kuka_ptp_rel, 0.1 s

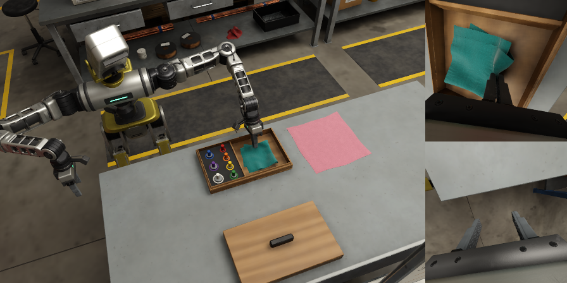R joints 111 63 -100 122 -85 87 -34, 396 -241 160, 17 1 -99, 98 4 17, 63. L joints 77 102 -92 104 -92 55 -87, 358 524 33, 33 0 -94, -94 0 -33, 4. Torso joints 363. Base. Camera 1214 143 1238, -61 13 -78, 30 95 -8

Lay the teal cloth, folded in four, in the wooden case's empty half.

L: PTP_REL {A1 -0.02, A2 -0.01, A3 -0.04, A4 0.02, A5 -0.02, A6 -0.07, A7 -0.05}
L: GRIP(13.8)
